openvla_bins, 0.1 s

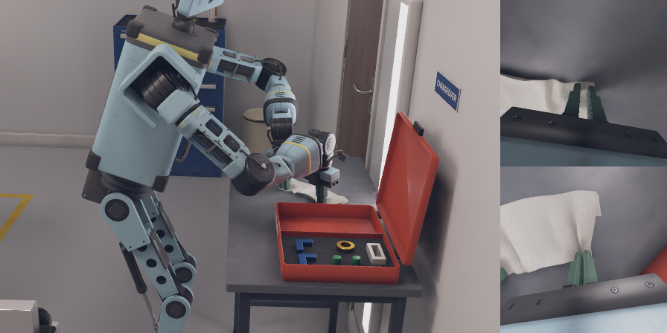R 229 110 2150, 6 89 44, 70 28 -66, 3. L 116 62 2259, 6 89 45, -69 -29 66, 13. Base. Camera 887, 4 -93 -36

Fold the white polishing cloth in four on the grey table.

128 128 128 128 128 128 4 128 128 128 128 128 128 83 128 128 128
